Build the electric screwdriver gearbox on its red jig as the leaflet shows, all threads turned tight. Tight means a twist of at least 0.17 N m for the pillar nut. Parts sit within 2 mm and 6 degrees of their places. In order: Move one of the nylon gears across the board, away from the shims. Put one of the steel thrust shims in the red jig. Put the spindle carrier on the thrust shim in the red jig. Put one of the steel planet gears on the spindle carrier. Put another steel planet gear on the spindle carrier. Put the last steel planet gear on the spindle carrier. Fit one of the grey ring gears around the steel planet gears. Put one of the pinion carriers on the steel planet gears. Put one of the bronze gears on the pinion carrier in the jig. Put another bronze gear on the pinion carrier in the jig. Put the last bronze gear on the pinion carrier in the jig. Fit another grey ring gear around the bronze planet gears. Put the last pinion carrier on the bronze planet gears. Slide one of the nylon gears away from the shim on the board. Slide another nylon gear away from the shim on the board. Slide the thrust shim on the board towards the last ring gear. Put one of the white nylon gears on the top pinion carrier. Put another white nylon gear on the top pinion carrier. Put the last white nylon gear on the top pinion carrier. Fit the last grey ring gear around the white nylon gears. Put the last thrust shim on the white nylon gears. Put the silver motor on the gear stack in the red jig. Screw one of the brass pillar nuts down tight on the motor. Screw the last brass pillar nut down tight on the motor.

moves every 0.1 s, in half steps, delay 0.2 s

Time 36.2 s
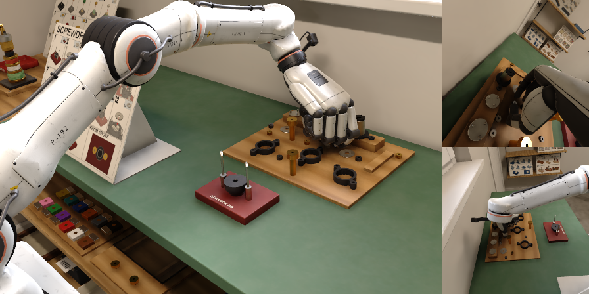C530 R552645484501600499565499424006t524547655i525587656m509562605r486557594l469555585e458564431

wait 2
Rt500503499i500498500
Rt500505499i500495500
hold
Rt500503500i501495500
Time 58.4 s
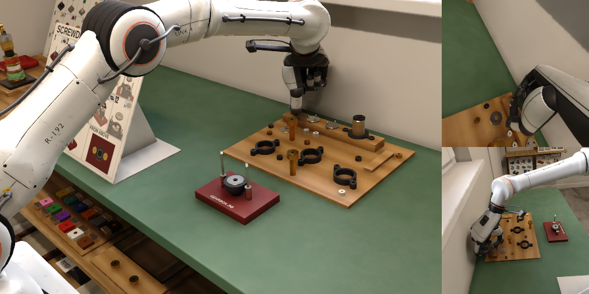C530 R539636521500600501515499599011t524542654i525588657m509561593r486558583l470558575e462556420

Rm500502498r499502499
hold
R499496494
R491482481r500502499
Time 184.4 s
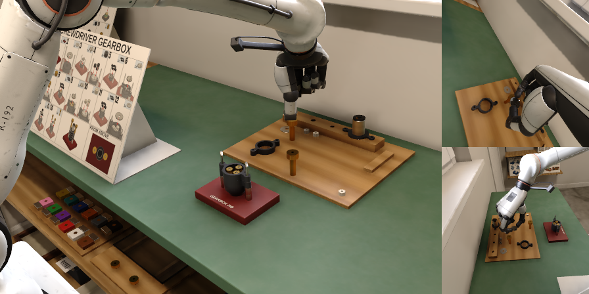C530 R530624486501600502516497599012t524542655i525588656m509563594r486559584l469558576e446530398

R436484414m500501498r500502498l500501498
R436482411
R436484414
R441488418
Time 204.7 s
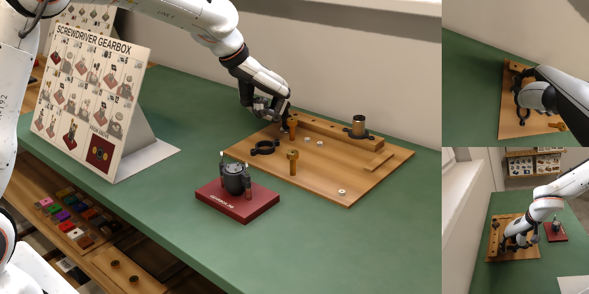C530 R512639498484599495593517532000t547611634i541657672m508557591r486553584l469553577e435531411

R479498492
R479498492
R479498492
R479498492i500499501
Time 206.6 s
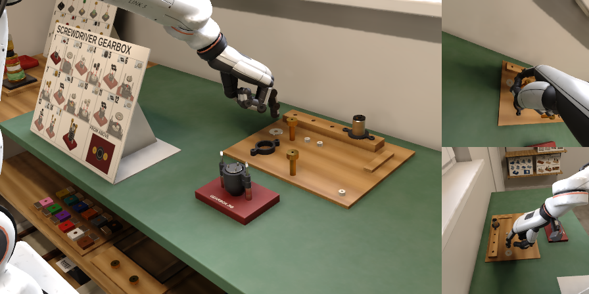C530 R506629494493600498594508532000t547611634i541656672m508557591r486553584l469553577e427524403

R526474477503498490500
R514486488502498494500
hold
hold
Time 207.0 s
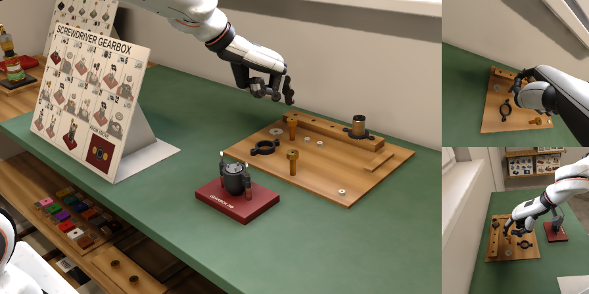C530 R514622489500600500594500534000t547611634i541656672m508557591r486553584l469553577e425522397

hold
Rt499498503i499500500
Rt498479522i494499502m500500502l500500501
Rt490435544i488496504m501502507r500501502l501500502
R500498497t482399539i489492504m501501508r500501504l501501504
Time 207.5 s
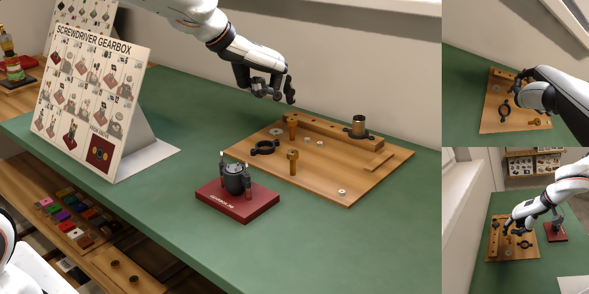C530 R514622489501600500594499534000t546609636i540656672m508557591r486553584l469553577e425522397

Rt482411519i489493502m501503511r500503508l501501504
Rt485442500i492497501r500502507l501500503
Rt491469494m500503505l501500502
Rr500501502l501501502
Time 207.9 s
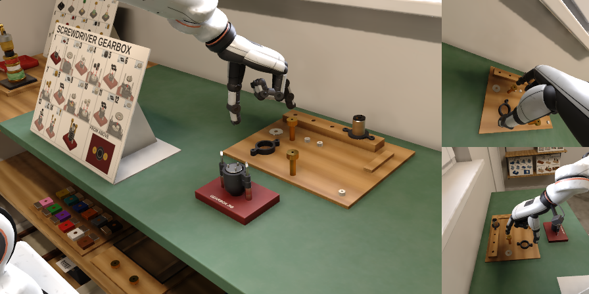C530 R514622489501600500594499534076t528506680i525649676m509560602r486555590l470554581e425522397

Rr500501502
Rr500501501l500501501
Rl500501501
hold
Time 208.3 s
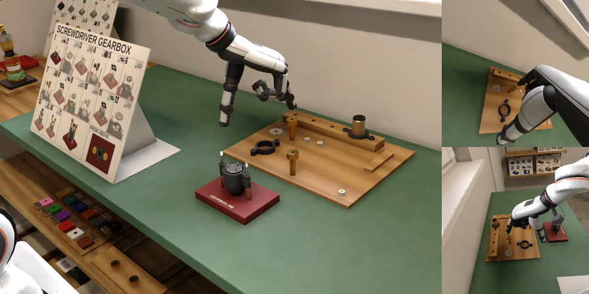C530 R514622489501600500594499534099t521485675i522649676m509562605r486557594l470555583e425522397

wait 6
R507486488501494498500t500510502i500489502
R515476476500484500500t500516502i500483502
R524482460502474501500t500516501i500484501
R533496452502468501500t500511500i500488500
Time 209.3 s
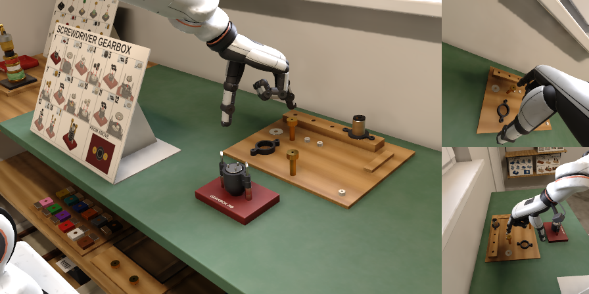C530 R515621487501600500593499537090t521490676i522641678m509562605r486557594l470555584e425521396

R533504448502468501500t500510500i500488500
R531506454502470501500t500512500i500488500
R529508457502470501500t500511500i500488500
R530510455500470500500t500510500i500488492
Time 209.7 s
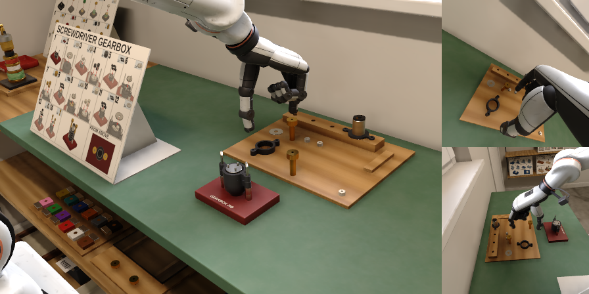C530 R522620478501600500582499558064t522507677i522623678m509562605r486557594l470555584e425520390

R529510454501470498500t500508497i500488485
R530510452503470500500t500509491i502489480
R533510452502468501500t501510484i502490487
R535512449502466501500i501490494
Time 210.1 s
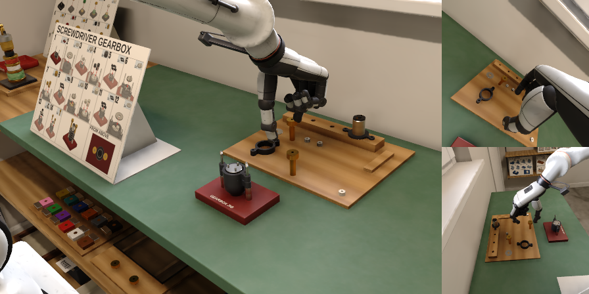C530 R527622470501600500568499573044t522519676i522607670m509562605r486557594l470555584e429521388

R536512447502464501500t500504491i501490499
R537514443500462500500t501507493i501495500
R537514443500462500500t502511494i501495500
R536514444502462501500t502510496i501495500
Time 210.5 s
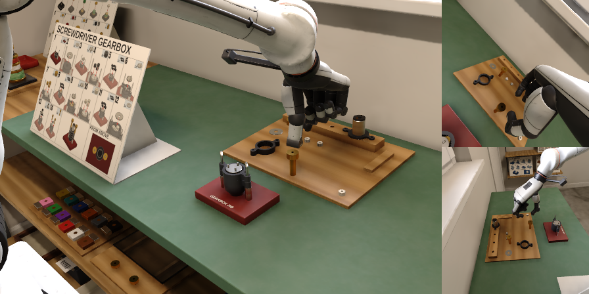C530 R536625458501600501544499590026t523530659i524592657m509562605r486557594l470555584e437523386

R538514444499460502500t501507499i500496500
R537518445499462502500t500502500
R534522446499464502500t500502500
R530530452499470502500t500503500
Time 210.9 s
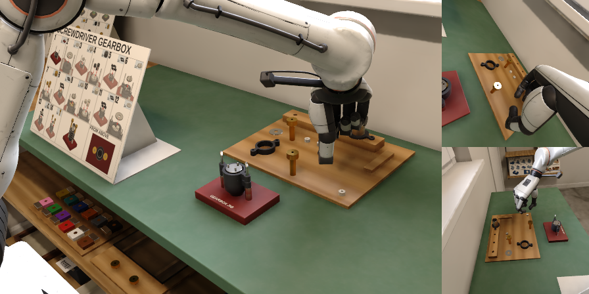C530 R544628446501600501517499599012t524541655i525588657m509562605r486557594l470555584e449528385

R521536468499478502500t500504500
R510532483499488502500t500501499i500497499m500500499
Rt500503498i500495498m500500496r500500496l500501497
Rt500500499i500499500m500500501r499500500l501500500
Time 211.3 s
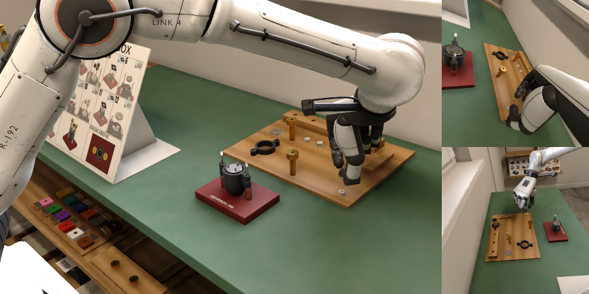C530 R550634438500600501497499600009t524544655i525588657m509562605r486557594l470555584e461536384

R498498499t500501501i500501501m500500502r500500501
Rl500500502
Rt500501501i500501500l500500501
hold
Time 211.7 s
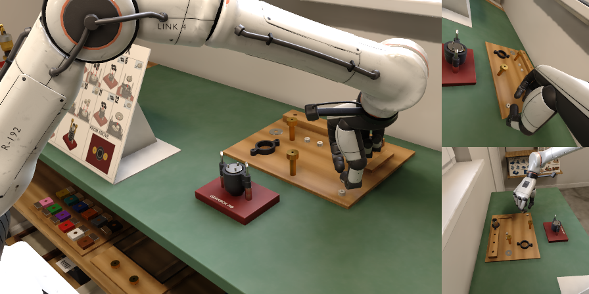C530 R550636437500600501496499600007t524546654i525586657m509561605r486557593l470556584e462538384

R497498500
hold
R497498500
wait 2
R496514499
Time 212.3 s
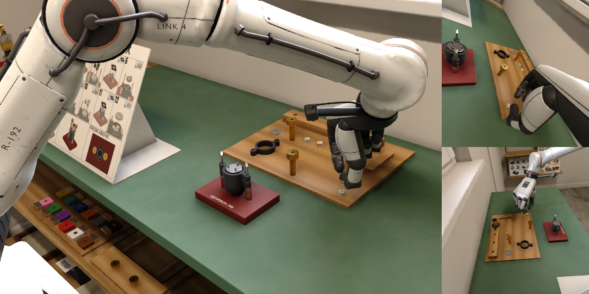C530 R550636437500600501496499600007t525546655i525587657m509561605r486557594l470556585e462538384

R494530501
R494538501500498500500
R497532500
R498524499
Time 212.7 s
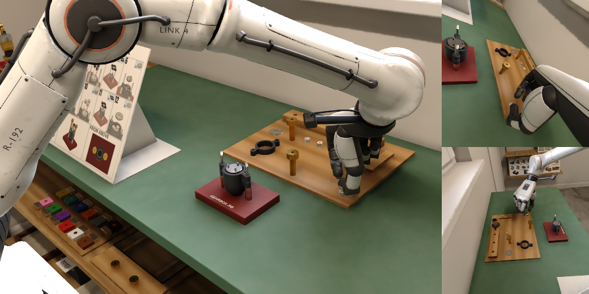C530 R550641438499600501496499600007t525546655i525587657m509561605r486557594l470556585e463538384

R498516499
R498508499
hold
hold
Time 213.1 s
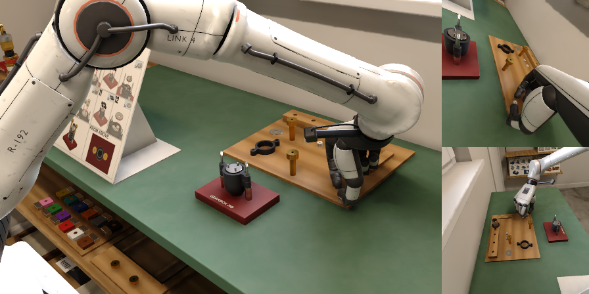C530 R550646438499600501495499600007t525546655i525587657m509561605r486557594l470556585e465540385

R497498500t500503500i500497500
Rt500505500i501495500
Ri501495500
R498498499t500503500i501495500
Rt500503500i500495500
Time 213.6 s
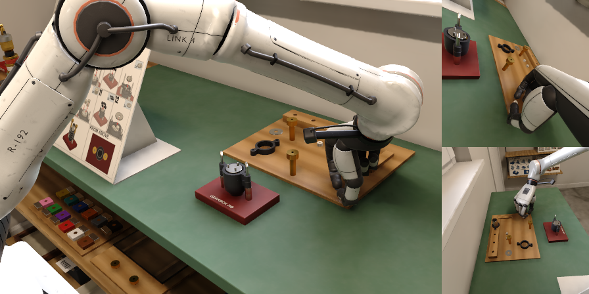C530 R550646438500600501495499600003t525549655i526585657m509561605r486557594l470556585e465540385

Rt500503500i500495500
Rt500499500i500498500
Rt500501498i500498498m500500499r500500499l500500499
Rm500500496r500500496l501501497
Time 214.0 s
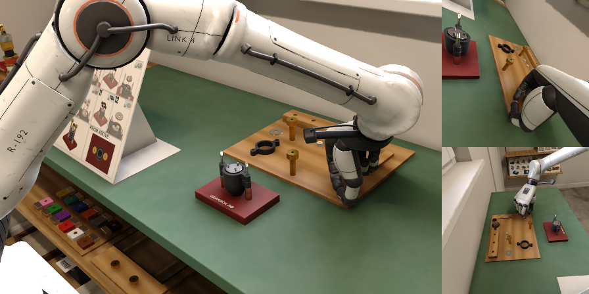C530 R550646438500600501495499600000t524552655i526579658m509561605r486557594l470556585e465540385

Rt500503499i500497499m500499495l501500496
R498496499m500500495r500500496l501501496
R498490499m500500496r500501496l500501497
R498480499m500501497
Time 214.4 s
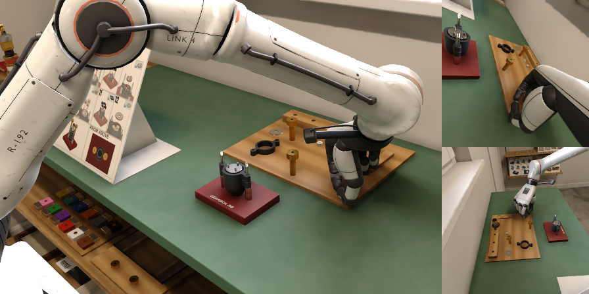C530 R550646438500600501495499600000t524552654i526579657m509561601r486557590l470556581e465540385

R498468499l500500499
R498462499
R497472500
hold
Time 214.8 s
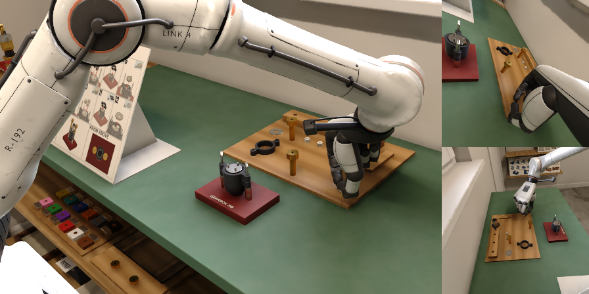C530 R550641438500600501495499600000t524552655i526578657m509562597r486558587l470557579e464539384

hold
R500498500
hold
R496496499
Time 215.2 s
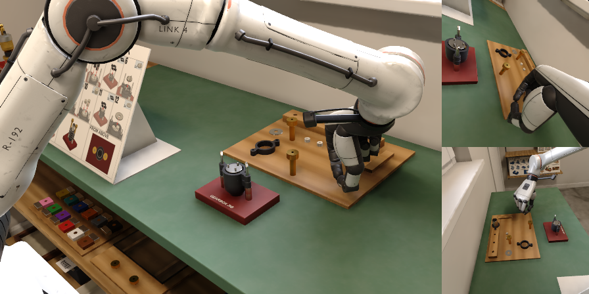C530 R549639438500600501495499600000t524552655i526578657m509562597r486558587l469557579e463538384

R483482500t501504498i501497498m500500498r499501498l501500499
R466464500m500500497r499501497l500501498
R440452501t501505498i501496498m500501497l500501497
R419454503m500501497r500501497
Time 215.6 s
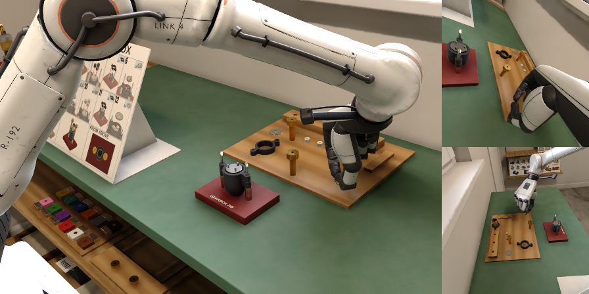C530 R547637438500600501495499600000t524552655i526578657m509562596r486558586l470557578e461537384

R405458505500500500500t501506498i501495498m500501497r500501497l501501498
R400462504t501507497i501494497m500501497l501501498
R402464503m500501497r500501497l500501498
R402466503t501508496i501493496r500502498
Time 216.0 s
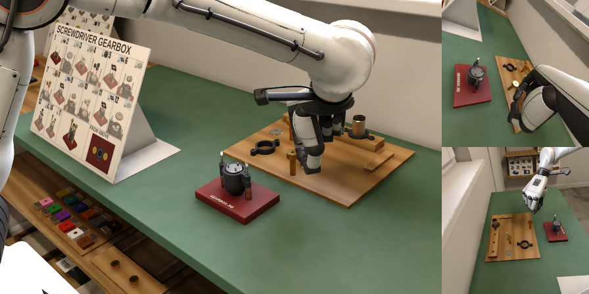C530 R530628439501600501496499600000t525552655i527578657m509563592r486559582l469559575e446526382

R403472504t501509496i501492496r500502498l500500499
R406478503m500500499
R424494502
R446510500
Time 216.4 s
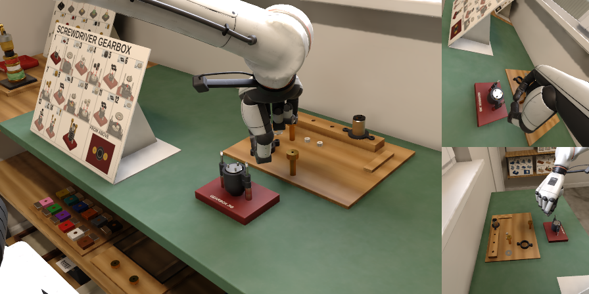C530 R509621439501600501496499600000t524552655i526578657m509564590r486561580l469559573e426518378

R470526500499502504500
R493532500
R500522500t501506497i501494497l500500499
Rt501504498i501496498l501500500
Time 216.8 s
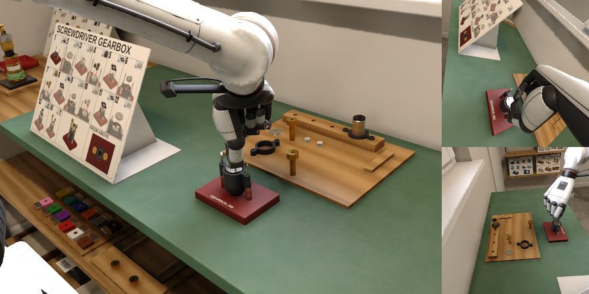C530 R499624440500600501497499600000t524552655i526578657m509564589r486561580l469559573e417517375

R498500499m500499502r500499501l501500501
Rr500499502
Rm500499502l501499502
hold
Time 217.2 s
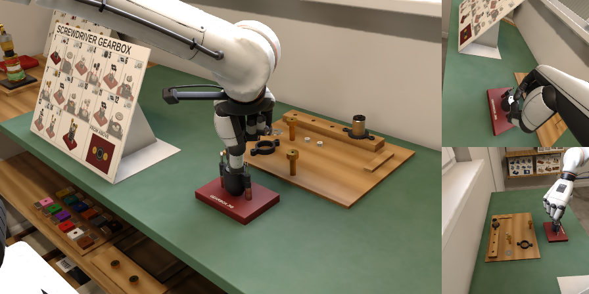C530 R499627440500600501497499600000t525552655i526578657m509563590r486561580l469559573e419517376

Rt501506497i501494497
Rt501508496i501493496m500501499r499500499l500501499
R500502500r499501498
R500506500i501492496m500501498l500501498
R500508500
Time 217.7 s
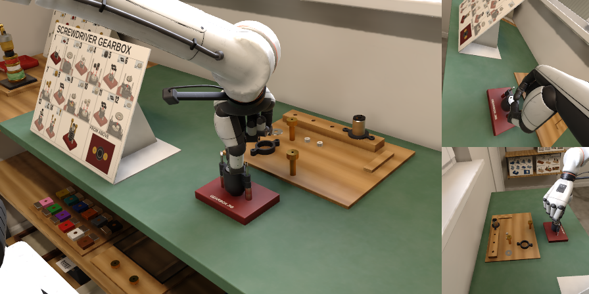C530 R499627440500600501497499600000t525552655i526578657m509564591r486560581l469559574e419517376

hold
hold
R500498497
hold
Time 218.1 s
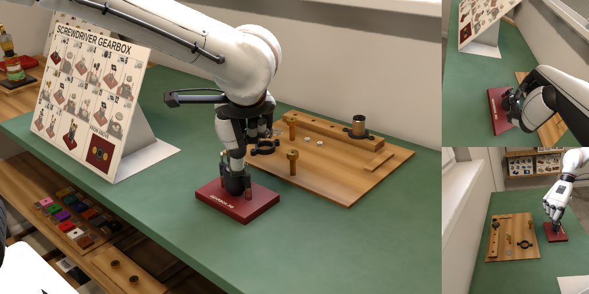C530 R499628440499600501497499600000t524552655i526578657m509564589r485561580l469559572e420517376

R498500499
R500504500
R500504500
R500502500
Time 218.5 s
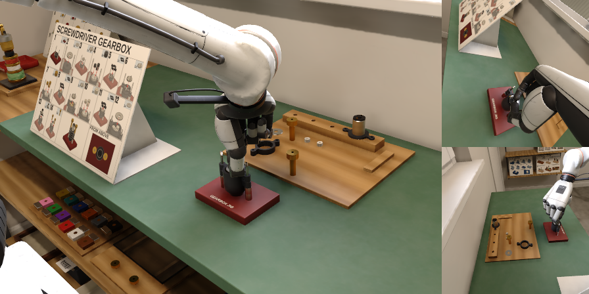C530 R499628440500600501497499600000t524552655i526578657m509564589r485561580l469559572e420517376

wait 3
Rt501504498i501496498
Rt500501500i500499500
Rt500499500i500501500
Rt500498500i500502500
Rt500497500i500503500
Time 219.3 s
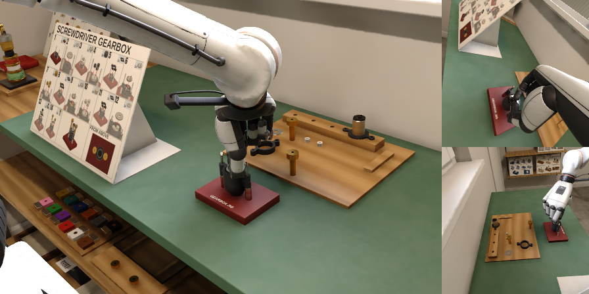C530 R499629440500600501497499600000t525552655i526578657m509564589r485561580l469559572e420517377

Rt500497500i499505500m500498506r500497504l501498503
Rt500499499i499504499m500499508r501496505l500498504
Rm499500508r501496506l501497508
Rm499500503r500499508l501499505
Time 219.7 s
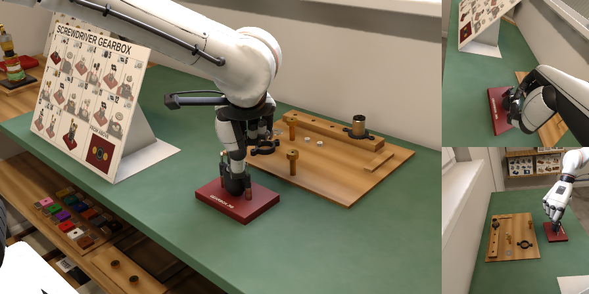C530 R499629440500600501497499600002t524549655i526581657m509564589r485561580l469559573e420517377

Rm500500503
R498488499m500500503r500501505l501500502
R498468499m500500503r500500503l500500502
R504458505m500500503l500500502
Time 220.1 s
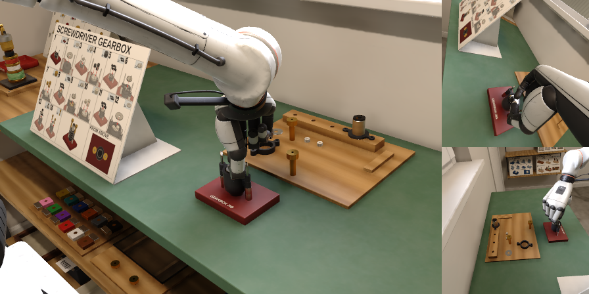C530 R499629440500600501497499600003t524549654i525585657m509562598r486557590l469556580e420517377

R514462518m500500503r500500502l500500502
R530476537500500500500m500500503
R546492556m500500503l501499502
R555504570t500497501i500502500
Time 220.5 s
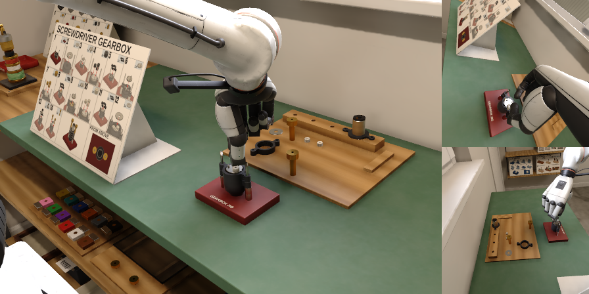C530 R500622441500600501497499600003t524549654i525585657m509562601r486557593l469556582e418517376

R561512576m500500502
R562516578501498498500t500498500
R563516576
R560516574
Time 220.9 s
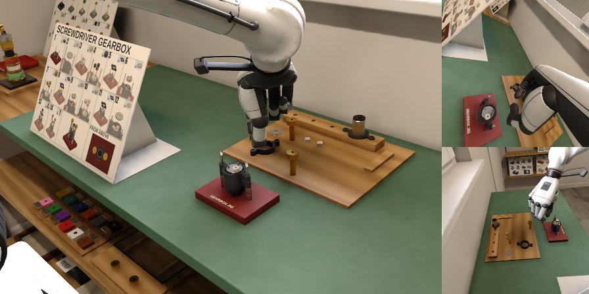C530 R512622456499600500497500600006t524547655i525586657m509562605r486557594l470555585e432521383

R559516575
R559518575
R560520574
R557522568505498496500
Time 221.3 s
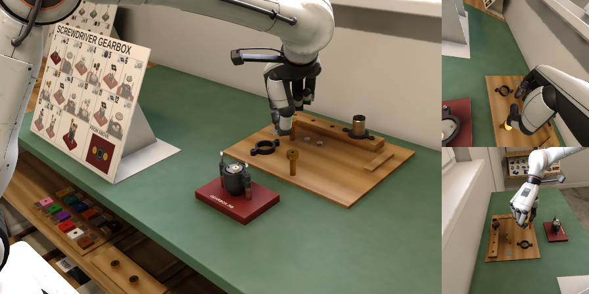C530 R524625470499600499495501600006t524547654i525587657m509562605r486557594l470555585e447529394

R554526569
R544530555502500497500
R529532536
R513526517
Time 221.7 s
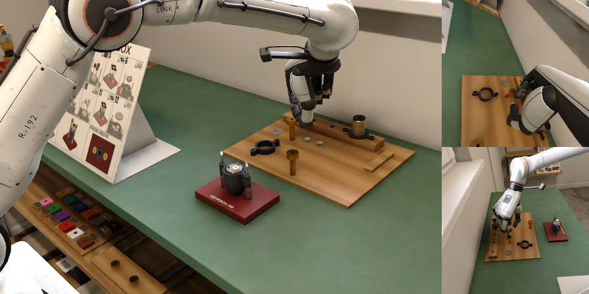C530 R537630486499600500494500600007t524547654i525587657m509562605r486557594l470555585e460543404

R504512505
hold
hold
hold
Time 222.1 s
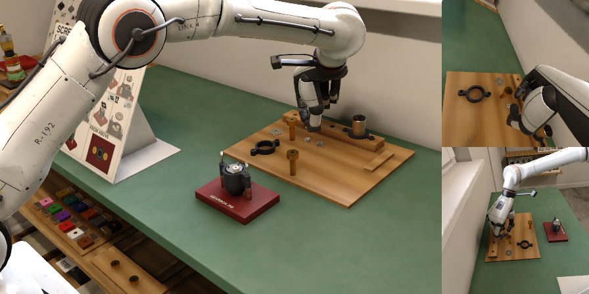C530 R542636493499600500494500600007t524547654i525587657m509562605r486557594l470555585e464549408

R498514499
R496530499
R496538499
R498532499
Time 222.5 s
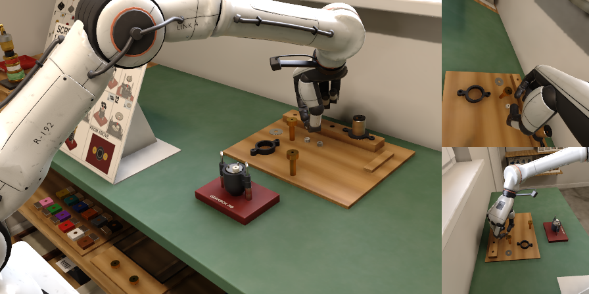C530 R543637493500600501495499600007t524547654i525587657m509562605r486557594l470555585e464549408

R498524499
R498518499
R498508499
hold
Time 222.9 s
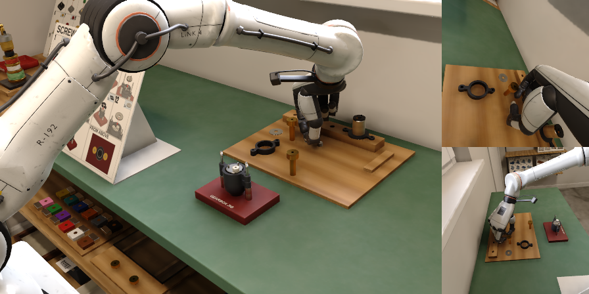C530 R542644493500600501495499600007t524547654i525587657m509562605r486557594l470555585e465550408

hold
Rt500504500i500497500
Rt500506500i500495500
Ri500495500
Rt500503500i501495500
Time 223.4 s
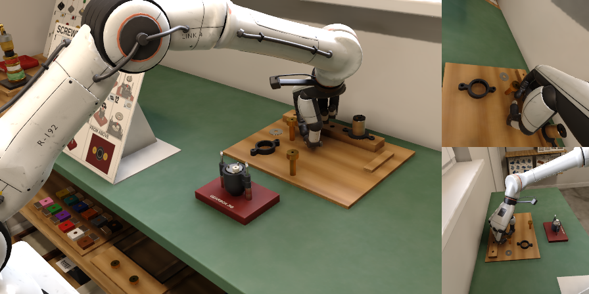C530 R542646493500600501495499600005t524547654i525586657m509562605r486557594l470555585e465551409

Rt500502500i501495500
Rt500502500i501495500
Rt500499500i500499499
Rt500501499i500498498m500500498r500500497l500501498
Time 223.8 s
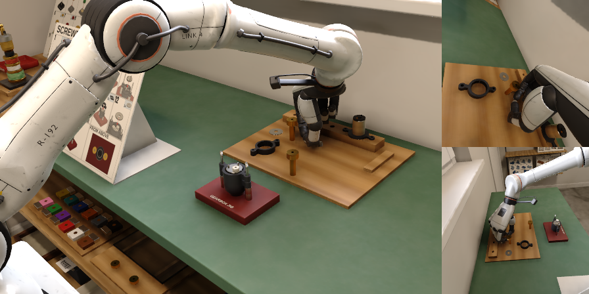C530 R542646493500600501495499600000t524553655i526580657m509562605r486557594l470555585e465551409

Rm500500496r500500496l501501497
Rt500503499i500498500m500499495r500500496l501500496
Rt501503499m500500495r500500496l500500496
R498490499m500500496r500501497l500501497
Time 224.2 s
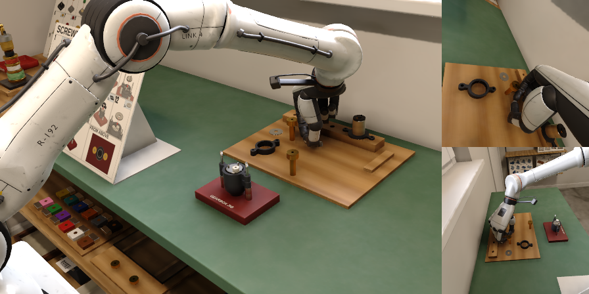C530 R542646493500600501495499600000t524552655i526579656m509562603r486557592l470556583e465551409

R498480499i500498499r499501497
R500466500
R498462499
R500474497
